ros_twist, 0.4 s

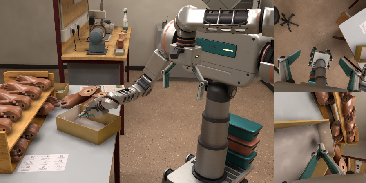R 474 -582 78, 19 -81 -56, 13 -55 83, 0. L 482 100 424, 0 0 -100, 0 -100 0, 144. Camera 1301 695 835, -65 -66 -38, -71 70 1

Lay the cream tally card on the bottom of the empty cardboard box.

right_twist: {linear: {x: -0.001, y: 0.001, z: -0.035}, angular: {x: 0.01, y: 0.01, z: -0.01}}
right_gripper: {position: 0.011}
left_twist: {linear: {x: 0.000, y: 0.000, z: 0.000}, angular: {x: 0.00, y: 0.00, z: 0.00}}
left_gripper: {position: 0.144}
